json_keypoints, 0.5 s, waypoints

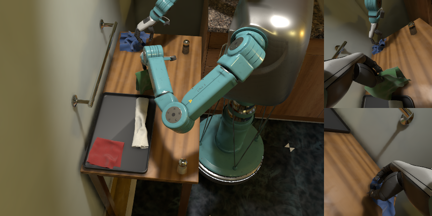R 579 -110 92, 0 0 -100, 89 45 0, 32, tips 15 24 124, 21 70 125, 4 70 125. L 452 152 160, 0 0 -100, -68 73 0, 0, tips 17 -40 124, 24 -54 125, 4 -54 125. Base. Camera 83 983 1107, 20 -56 -81, -94 -34 0
{"right": {"points": [579.0, -110.6, 212.1, 555.8, -122.1, 92.1, 601.9, -98.9, 92.0], "thumb": [15.4, 23.6, 124.4], "index": [21.2, 70.0, 125.3], "middle": [4.2, 70.2, 125.2]}, "left": {"points": [451.6, 152.0, 280.3, 445.0, 159.5, 160.3, 458.6, 144.8, 160.3], "thumb": [16.6, -40.1, 123.7], "index": [24.3, -54.2, 125.3], "middle": [3.8, -54.2, 125.0]}, "base": [0.0, 0.0, 0.000]}

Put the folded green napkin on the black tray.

{"right": {"points": [579.0, -110.4, 212.2, 556.1, -121.8, 92.3, 601.5, -99.0, 92.2], "thumb": [15.5, 23.4, 124.3], "index": [21.1, 69.7, 125.3], "middle": [4.2, 70.3, 125.1]}, "left": {"points": [417.0, 272.6, 284.7, 409.9, 275.3, 164.5, 429.4, 270.9, 164.9], "thumb": [17.9, -63.8, 113.1], "index": [20.1, -38.4, 118.2], "middle": [4.5, -47.2, 121.5]}, "base": [-0.1, 0.0, 0.000]}
